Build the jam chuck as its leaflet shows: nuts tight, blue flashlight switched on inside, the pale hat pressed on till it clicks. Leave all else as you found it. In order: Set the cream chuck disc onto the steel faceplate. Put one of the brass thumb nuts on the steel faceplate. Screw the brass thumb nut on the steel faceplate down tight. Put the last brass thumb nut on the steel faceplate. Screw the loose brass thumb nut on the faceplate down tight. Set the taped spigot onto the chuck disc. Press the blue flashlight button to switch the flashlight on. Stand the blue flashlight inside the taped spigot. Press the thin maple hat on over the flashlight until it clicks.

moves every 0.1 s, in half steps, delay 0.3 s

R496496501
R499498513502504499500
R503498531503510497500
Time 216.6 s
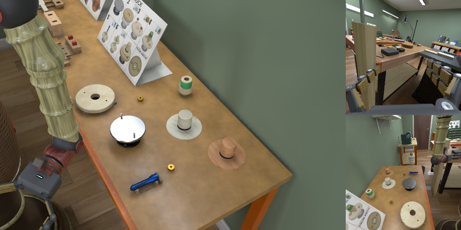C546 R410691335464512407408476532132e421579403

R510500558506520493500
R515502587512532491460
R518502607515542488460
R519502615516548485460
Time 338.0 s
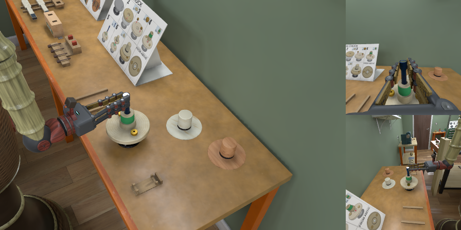C546 R466688448577500564564500423024e391587410

R496518501
hold
hold
hold
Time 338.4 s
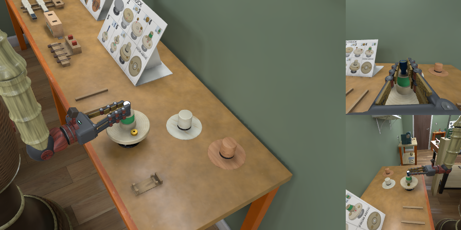C546 R466697448577500563563500423024e396593409

hold
R500498500500500500512
hold
hold
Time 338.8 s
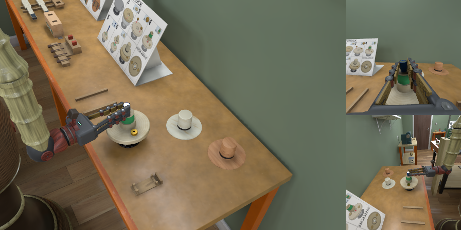C546 R466697448577501563563500423024e396593409

hold
hold
hold
hold
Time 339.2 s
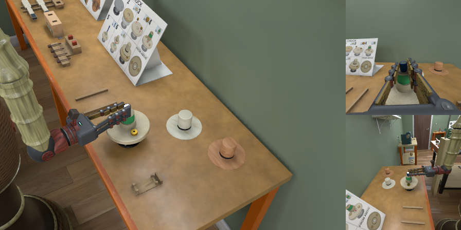C546 R466697448577501563563500423031e396593409

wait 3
R486490491
R476478482
R478458476499498503500
R496440478496496506500
R536438492491490510500
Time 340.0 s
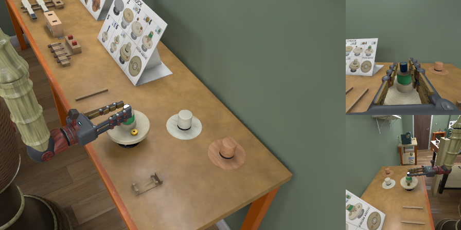C546 R464696447577501563563500423036e394591407

R571450511488486513540
R596474525484480515540
R601496527481478518540
R598518526478476520540
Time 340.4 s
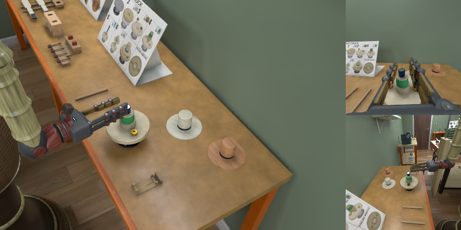C546 R470685444573509567568500426036e391579408

R593532524476474520540
R585548525475474518536
R580558522474476517500
R573568523475480514500
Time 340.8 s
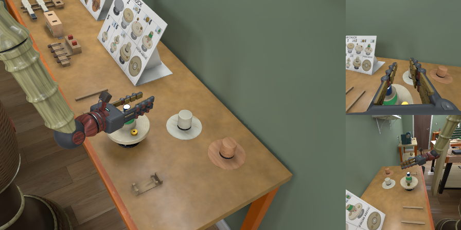C546 R488687449560525575578500437046e400577410

R570574520477482513500
R561574519482486509500
R551568514485490506500
R537550511491492504500
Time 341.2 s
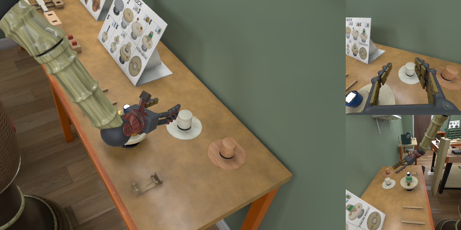C546 R505700454543544579588500452078e414587413

R524530508494496502500
R510512503
hold
hold
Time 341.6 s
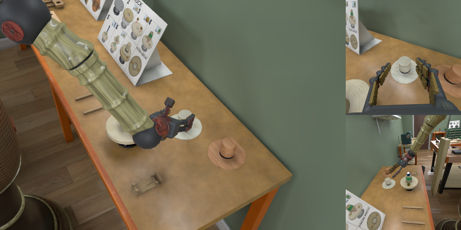C546 R516713457534553578592501460078e423598414

hold
R501512513497500499500
R505526524497500499489
R508538538
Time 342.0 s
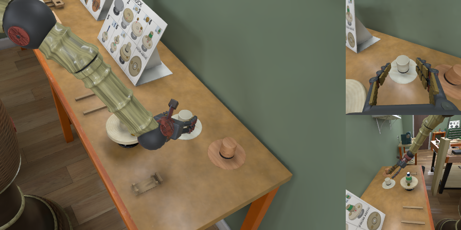C546 R516714457534554577591501459078e423598415

R512538541
R512532536
R509522529
R504508516499500498474
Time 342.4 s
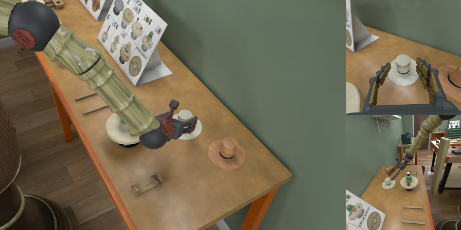C546 R518720462534554577591500460078e426604418

R498500507
hold
hold
R498496501
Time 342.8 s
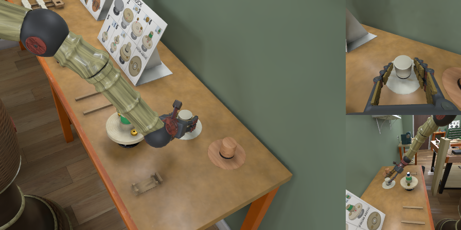C546 R520725467534554577592500460058e427608420

hold
R498494501500500500494
R496478501
R496456500500502500500
R488426496500504500500
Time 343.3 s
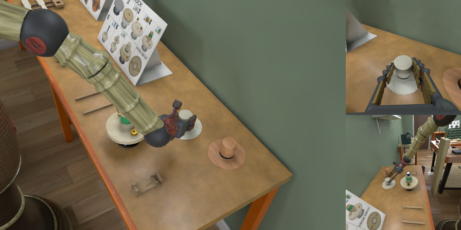C546 R520725467534554577592500460052e427608420

R478404494500508500500
R467390492500512500500
R457390489500514500500
R449392486500516500500
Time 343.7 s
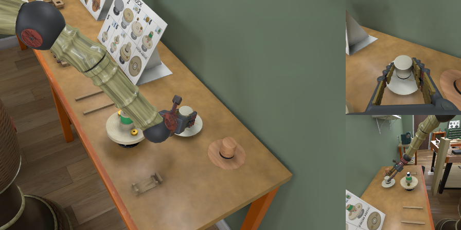C546 R519715467536554576590500457052e423596421

R444396483501518502500
R434404479501520502500
R424414476503522501500e407418504
R412426472502522499500e401428504
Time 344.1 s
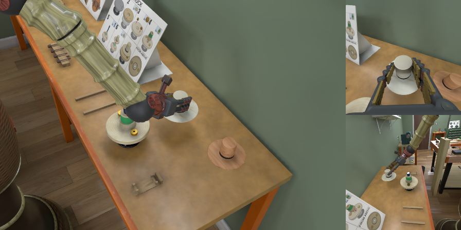C546 R511694464545554571585499447052e408574422

R402440470500522500500e397438506
R397458467500520500500e401446504
R393478467501518502500e408460502
R393502467501516502500e421476501
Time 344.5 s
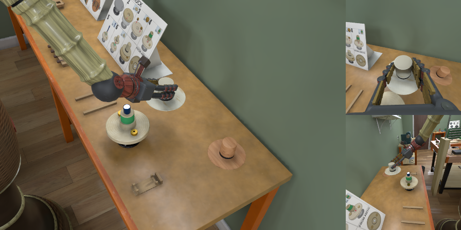C546 R495678459556554563575499434052e386558423

R401522468501514502500
R432544479
R468556491500504500500
R492556497
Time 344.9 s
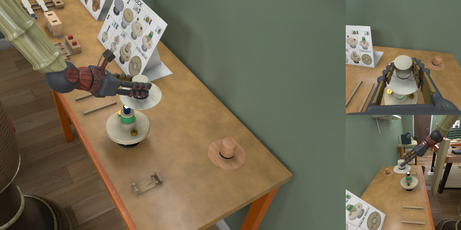C546 R474675452564554555566500425052e369552423

R497544499
R497522497
hold
R494496500
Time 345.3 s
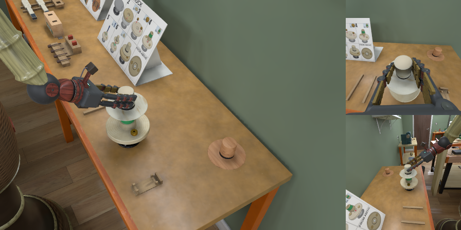C546 R468686450565554554564500423052e372558422

hold
hold
hold
hold
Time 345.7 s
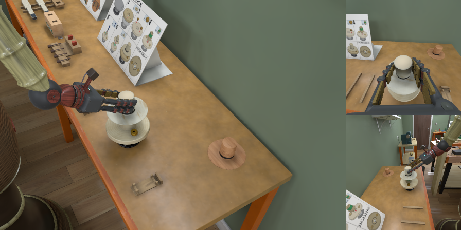C546 R468687450565554553563500423052e373558422

R498498501
hold
hold
hold
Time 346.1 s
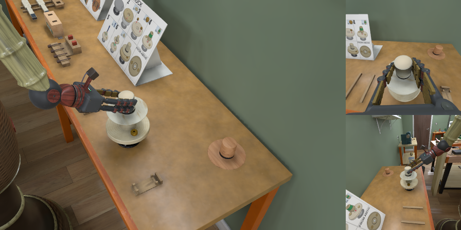C546 R468688450565554553563500423052e373558422

R497498499
R495502498
R494506496
R497508497
R497508499
R498506501
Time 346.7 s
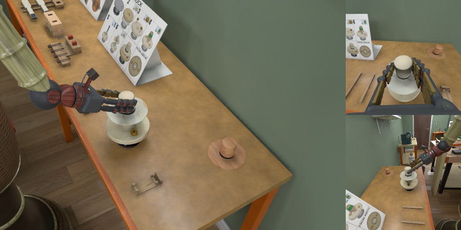C546 R468689449565554553564500423052e373559421

R498506501
R498508501
R497508499
R496508500
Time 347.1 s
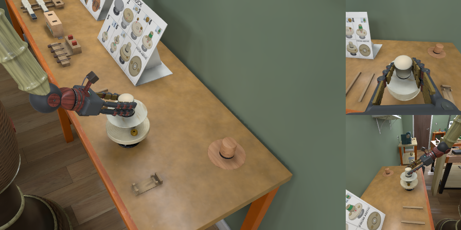C546 R468691449565554554564500423052e375561421

R496508500
R496510501
R498508501
R498508501
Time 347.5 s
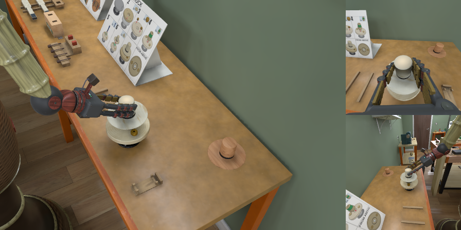C546 R468693449565554553563500423052e376562421

R498506501
R496508501
R496508501
R496508500
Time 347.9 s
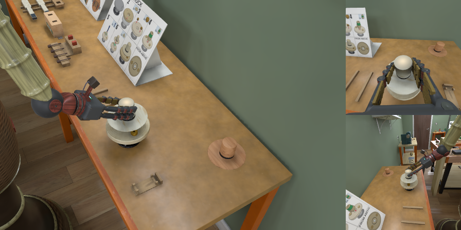C546 R468696449565554553564500423052e378564420

R497508499
R497508499
R498508501
R498512501
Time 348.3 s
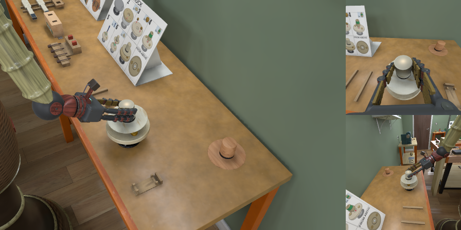C546 R468698449565554553564500423052e379566420

R497514499
R498498501
R498496501
hold
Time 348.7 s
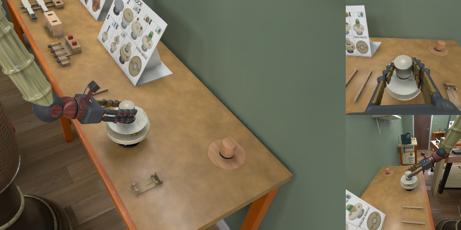C546 R468699449566553554564500423052e380567420

hold
hold
hold
R496494500500500500516
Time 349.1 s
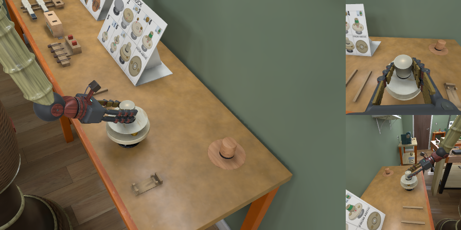C546 R468699449565554553563500423052e379566420

R496496500
hold
hold
hold
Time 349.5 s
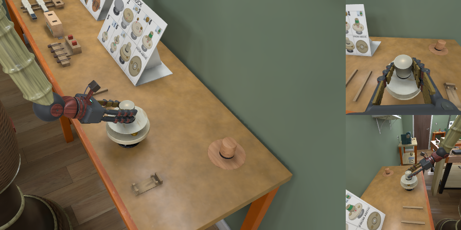C546 R468699449565554553563500423054e379566420

hold
hold
hold
R495494498
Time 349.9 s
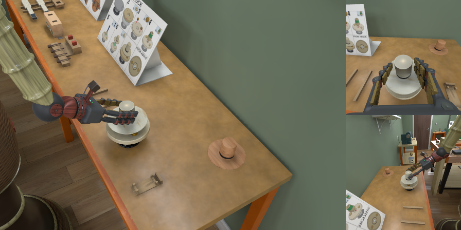C546 R468699449565554553563500423068e379566420

R486484491
R474472482500500500517
R464458473
R457448467
R451434463
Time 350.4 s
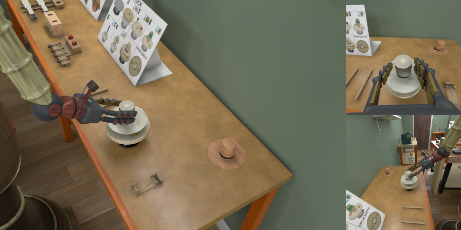C546 R466696447565554553563500423068e377564419

R448428460
R451428461
R457436467
R470452478
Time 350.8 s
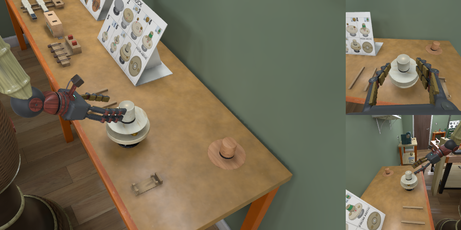C546 R456684440565554553563500422085e365554418

R482470488
R491486495
hold
hold
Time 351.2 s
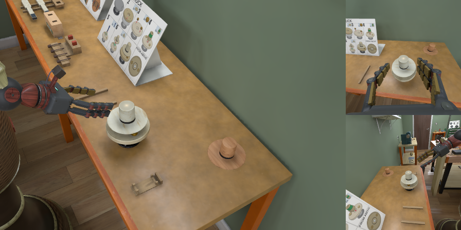C546 R450674435565554553563500423085e356547419

hold
hold
hold
R496496500
hold
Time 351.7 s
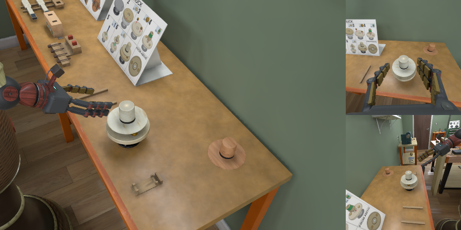C546 R450674435565554553564500423085e356546418

hold
R497496499
hold
hold
hold
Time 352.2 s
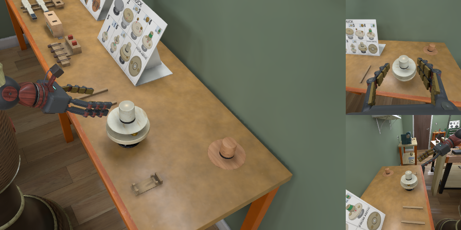C546 R449674434565554553564500423085e356546418

hold
hold
hold
hold
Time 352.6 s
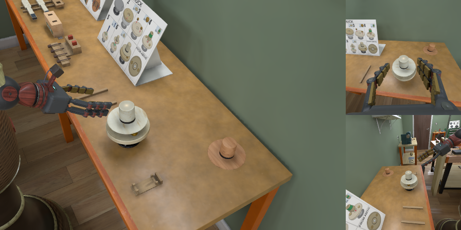C546 R449674434565554554564500423085e356546418

done
